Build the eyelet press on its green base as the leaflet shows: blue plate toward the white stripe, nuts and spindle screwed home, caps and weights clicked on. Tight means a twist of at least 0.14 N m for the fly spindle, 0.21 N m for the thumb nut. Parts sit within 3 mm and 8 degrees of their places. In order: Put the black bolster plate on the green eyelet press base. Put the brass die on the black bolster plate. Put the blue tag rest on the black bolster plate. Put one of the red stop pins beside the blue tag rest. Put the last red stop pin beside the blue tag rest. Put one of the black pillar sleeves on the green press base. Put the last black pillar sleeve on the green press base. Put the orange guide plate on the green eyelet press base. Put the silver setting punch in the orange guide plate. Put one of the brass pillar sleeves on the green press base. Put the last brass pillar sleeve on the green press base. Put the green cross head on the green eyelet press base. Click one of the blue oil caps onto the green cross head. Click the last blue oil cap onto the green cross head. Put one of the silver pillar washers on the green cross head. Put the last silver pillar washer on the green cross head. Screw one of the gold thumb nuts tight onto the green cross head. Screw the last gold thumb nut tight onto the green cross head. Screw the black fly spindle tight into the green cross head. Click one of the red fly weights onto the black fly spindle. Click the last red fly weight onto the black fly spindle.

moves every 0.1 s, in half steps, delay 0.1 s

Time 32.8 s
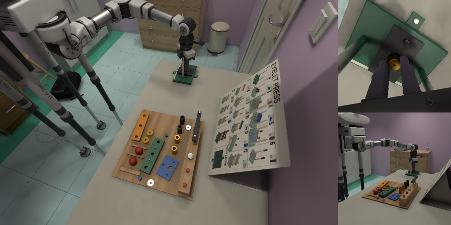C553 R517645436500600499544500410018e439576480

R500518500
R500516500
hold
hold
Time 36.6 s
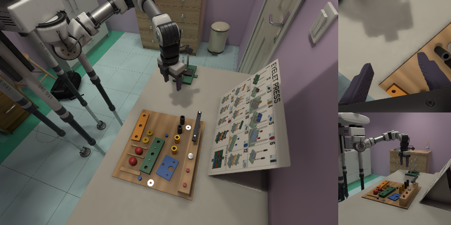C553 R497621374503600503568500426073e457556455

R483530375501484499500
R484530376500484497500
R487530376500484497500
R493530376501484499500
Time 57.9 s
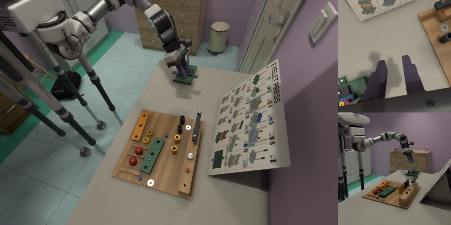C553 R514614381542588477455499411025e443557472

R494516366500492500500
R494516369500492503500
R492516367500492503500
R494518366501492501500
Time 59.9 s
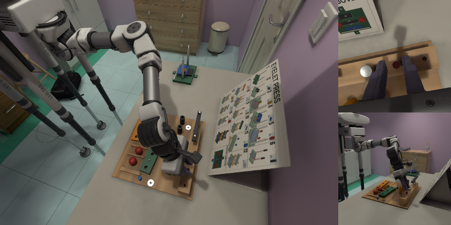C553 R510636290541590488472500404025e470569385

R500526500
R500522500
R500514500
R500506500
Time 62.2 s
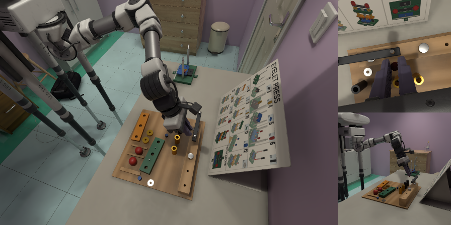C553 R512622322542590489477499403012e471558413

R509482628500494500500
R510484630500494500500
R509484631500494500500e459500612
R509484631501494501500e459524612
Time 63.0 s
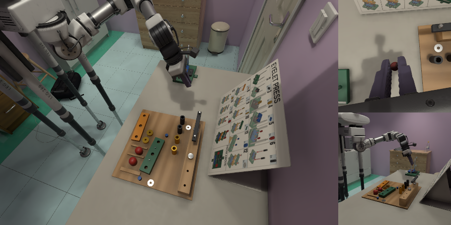C553 R516614375543590493485499401012e455557459

R509484628500494500500
R509484628501494501500
R509484628501494501500
R509484628500494500500
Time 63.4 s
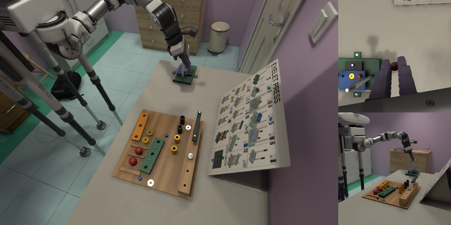C553 R518611401543590495489499401012e440558475

R509492628500494500500
R509504628500494500500
R507522624500494500500
R508542614500494500500
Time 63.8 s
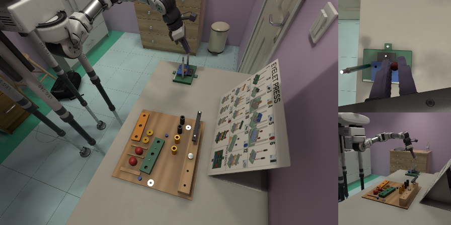C553 R519610427543590496493499400012e425561486

R506572582
R503596549501498501500
R502612521
R500608506
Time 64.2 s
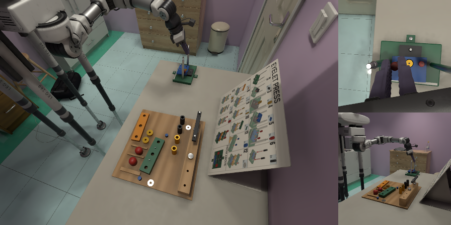C553 R521626443543590497495499400012e418570491

R499584499
R499554499
R500526500
hold
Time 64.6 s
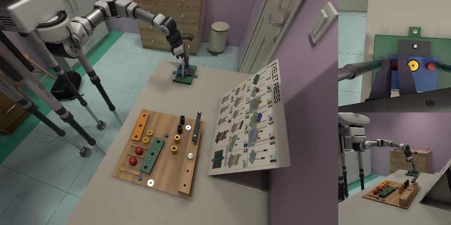C553 R520642443543590497495499400012e419578492

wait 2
R501502499
R501508499
R501512499
R500514500
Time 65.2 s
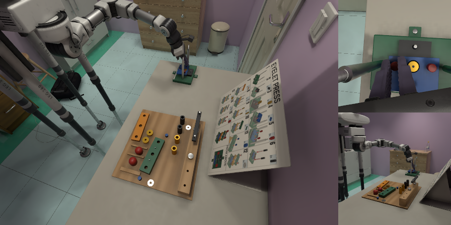C553 R521643443543590497495499400012e419579492

R499514499
R499512499
R500508500
hold
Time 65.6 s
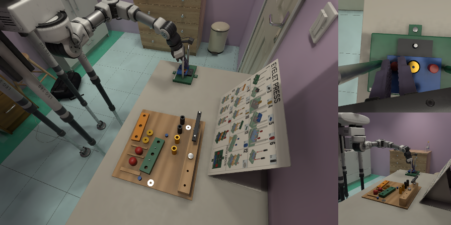C553 R521646442543590497496499400012e419581492

hold
R500500500500500500510
R500500500500500500505
hold
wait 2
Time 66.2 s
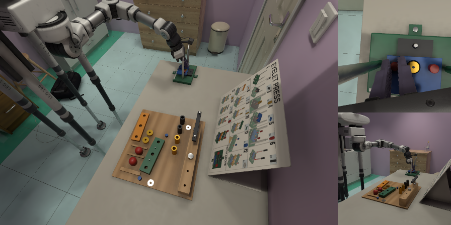C553 R521646442543590497495499400015e419581492

hold
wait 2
R500484500
R500462500
R500426500
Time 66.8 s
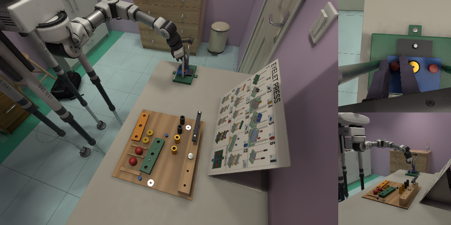C553 R521644442543590497495499400017e419580492

R499398501
R500378500
R500376497
R497394483500498500500
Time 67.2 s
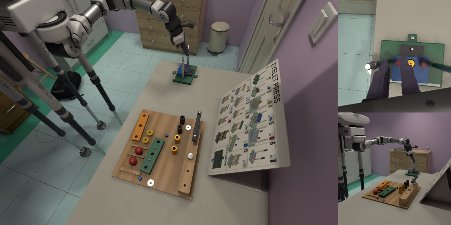C553 R521622443543590497495499400017e418571492

R496422463500496500500
R490460428499494499500
R486488397500492497517
R483506378500492497500
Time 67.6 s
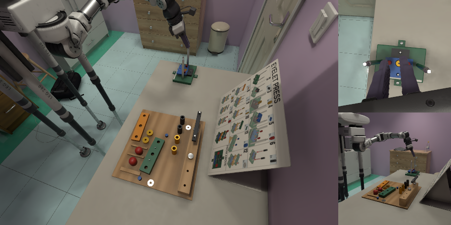C553 R519609432544590498499499400017e420561489

R483514372500490497500
R483524372500490497500
R483532372500490497500
R481538373500492497500
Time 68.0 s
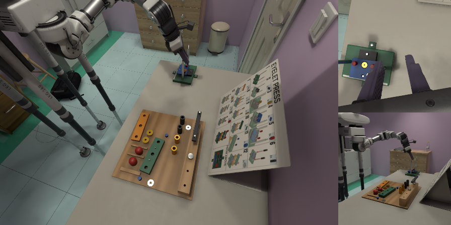C553 R515612406546589502506499400034e433556480

R481540376500492500500
R481542376499492499500
R483542375500490497500
R483542375500490497500
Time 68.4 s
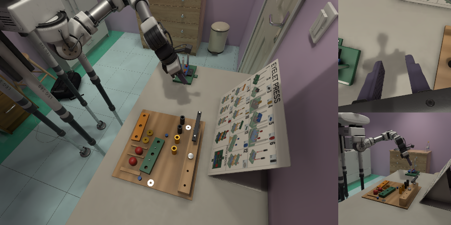C553 R511621381547588505512499401034e450555464

R481542376500490497500
R481542376500492497500
R480542378501492499500
R483540386501492499500
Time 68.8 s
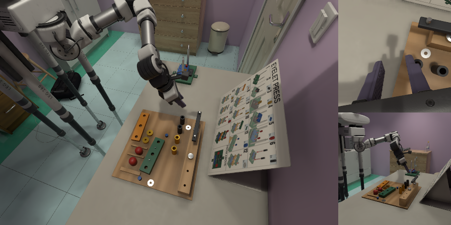C553 R508629355548587509519500402034e465559441

R485538399500492497500
R490534431
R494532465499498499500
R500520489
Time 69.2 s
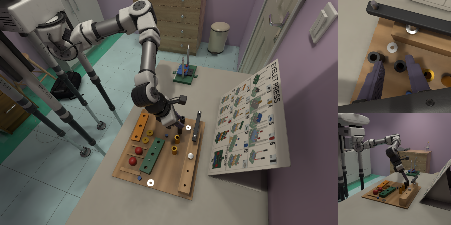C553 R505637337548587512523500403034e472564419

hold
R500500500
hold
hold
R500512500
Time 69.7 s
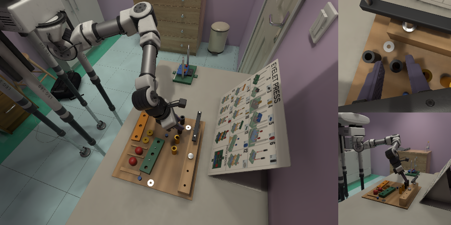C553 R505639337549587511524500403034e472566418

R500524500501500501500
R500538500
R500540500
R499534501
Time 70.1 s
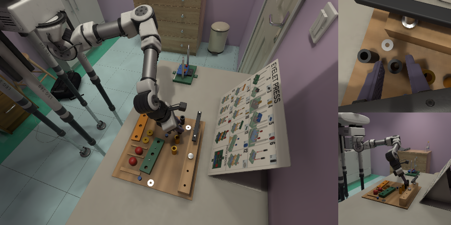C553 R505644337548587512524500403034e473568417

R500520500
R500508500
hold
hold
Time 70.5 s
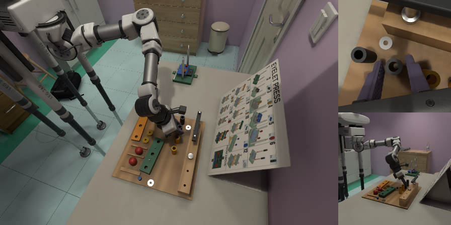C553 R505648337548587512524500403034e473571417

R500500500500500500466
hold
hold
hold
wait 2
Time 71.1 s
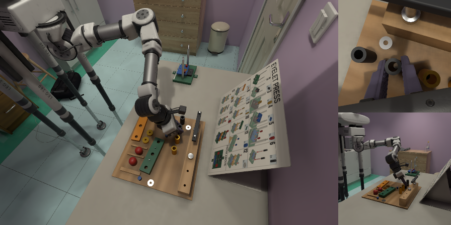C553 R505648337548587512524500403021e473571417

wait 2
R500484500
R500462500
R500432506
R502412518
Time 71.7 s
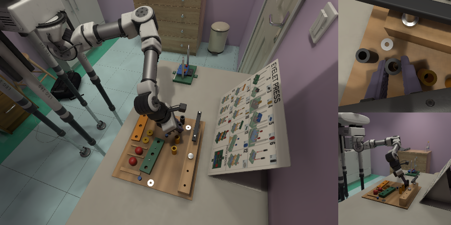C553 R505643337548587512524500403021e473569417

R508418551500496500500
R514436582500494500500
R518452607500494500500
R520456620500494500500
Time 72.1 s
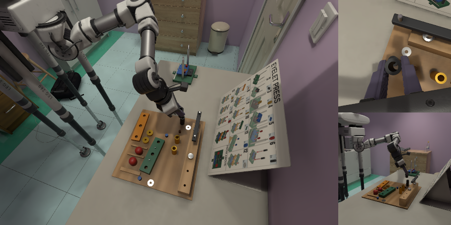C553 R507628349548587513526500403021e470560427

R519458624500492500500
R519458627500492500500
R520460625501492501500
R520458625501492501500e444514595
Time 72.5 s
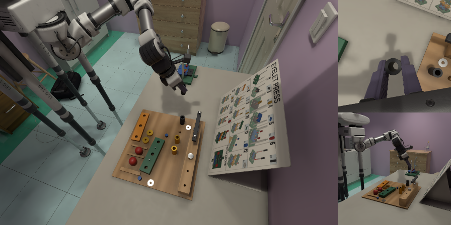C553 R511619374547587515531499405021e460555449

R519458624500492500500e442526591
R519460627501494499500
R520460625501494499500
R520460625500492500500
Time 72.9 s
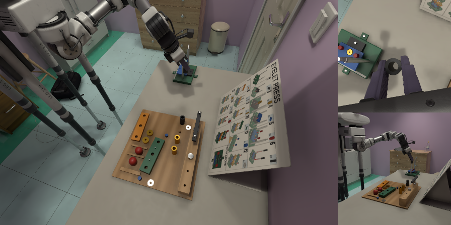C553 R515611400546587517535500406021e447557468

R522466627500492500500
R520476628501492501500
R519486630500492500500
R519494630500492500500
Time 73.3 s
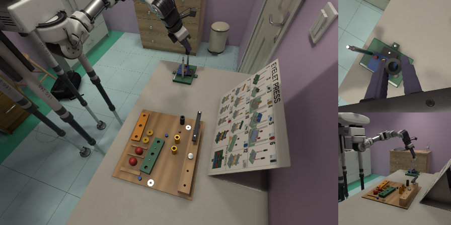C553 R519605426545587519540500408021e433556480

R517500617501494499500
R515504596501494499500
R509512561
R505518530
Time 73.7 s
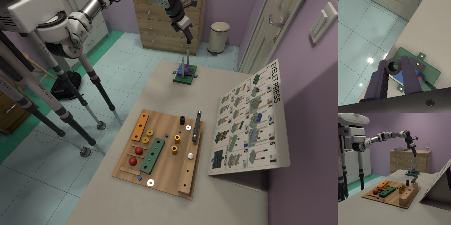C553 R523605448544587521544499410021e423559487

R502514507
R500506500
hold
hold
R500504500
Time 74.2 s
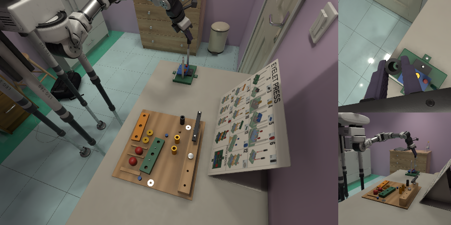C553 R523607450545587521544499410021e422561488

R499510499501500501500
R499520499
R500524500
R500528500
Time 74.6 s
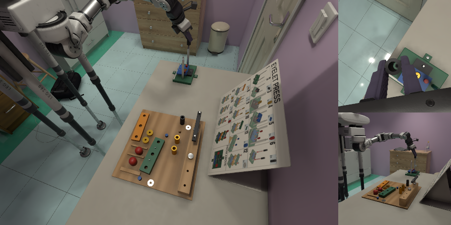C553 R523609450544587522544500410021e422562488

R500530500
R500540500
R500552500
R500566500
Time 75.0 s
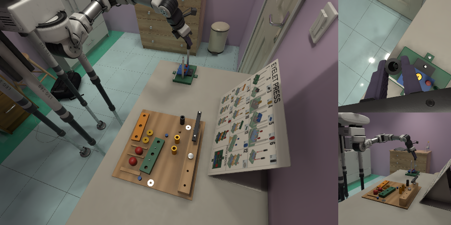C553 R523616450544587522544500410021e422565488

R500572500
R500576500
R499576499
R500572500
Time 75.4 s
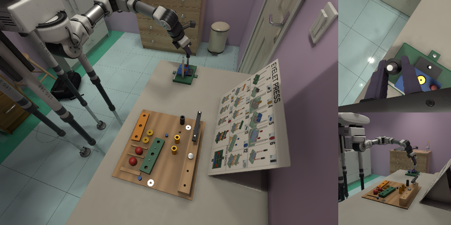C553 R523631450544587522544500410020e423572489

R500566500
R500548500
R500530500
hold
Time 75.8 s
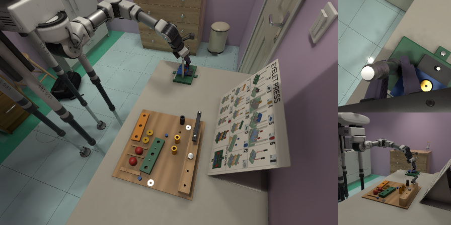C553 R523644450544587522544500410020e424579490

R500504500
hold
hold
R500502500500500500510
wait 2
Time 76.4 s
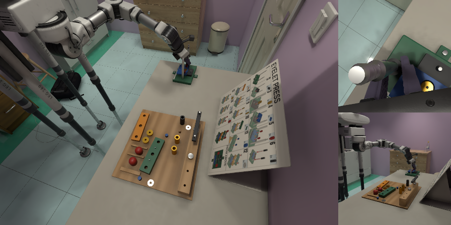C553 R523646450544587522544500410020e424580490

R500500500
hold
hold
hold
R500484500
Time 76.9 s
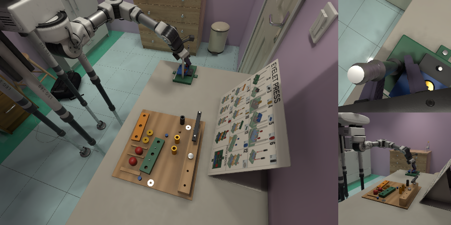C553 R523646450544587522544500410030e424580490

R500464500
R500432500
R500406500
R500384500
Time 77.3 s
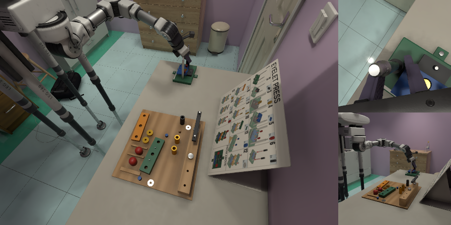C553 R523639450544587522544500410030e424576490

R500382497
R498396482
R494422459
R490456428
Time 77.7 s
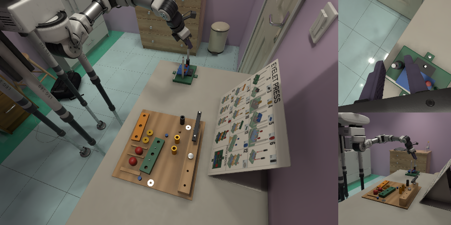C553 R523616449544587522544500410030e423565488

R488484404500498500504
R486498386
R484502376
R483508375
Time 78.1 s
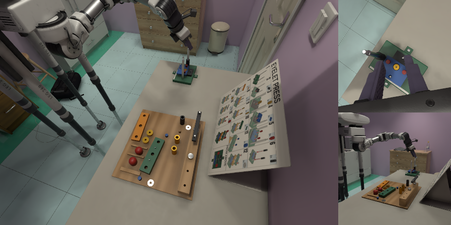C553 R520610431544587522545500411034e431559482

R481516376500498500500
R483530378
R484542379
R484548382499498501500
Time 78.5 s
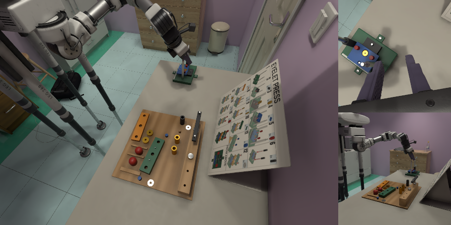C553 R516613405544587523546501411034e445558470

R484548385
R484546385
R483546383499500499500
R484548382499498499500
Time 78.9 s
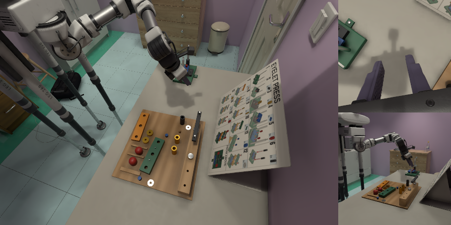C553 R513623381543587524547501412034e460561453

R483548383
R485544390
R487540406
R492536438
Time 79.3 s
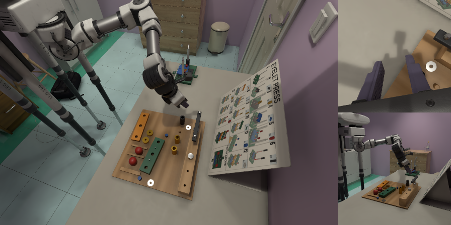C553 R510632357543587524548500412034e470567432

R496532469
R498520490
hold
R500500500500500500500
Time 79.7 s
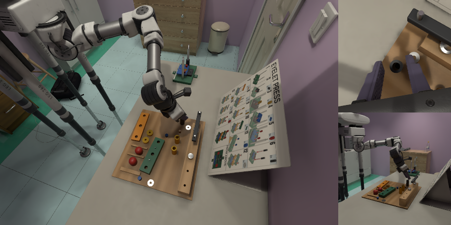C553 R508639349543587524548500412034e473571423

hold
R500502500
R499512501
R499524501
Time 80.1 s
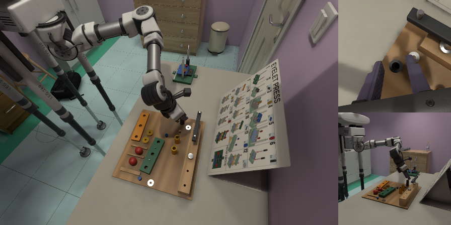C553 R508639349544587524548500412034e473571423

R500536500
R500540500
R500532500
R500522500
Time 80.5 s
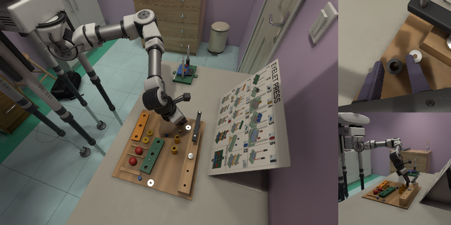C553 R508646349543587524548500412034e473574423

hold
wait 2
R500500500500500500466
hold
hold
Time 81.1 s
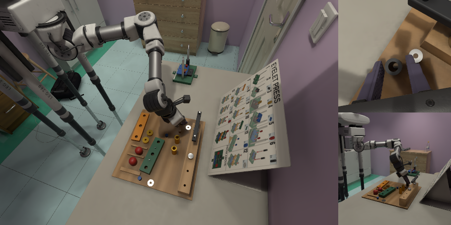C553 R508648349543587524548500412034e473576422

hold
hold
hold
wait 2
R500484500
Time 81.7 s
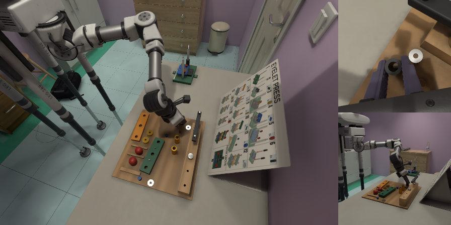C553 R508648349543587524548500412021e473576422

R500464503
R501436514
R501420534
R505422568
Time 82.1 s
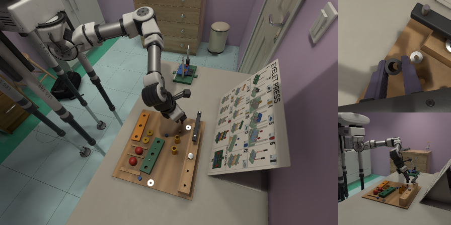C553 R508639351544587524548500412021e473572424

R508434597500502500500
R508444614
R509444617
R507446619
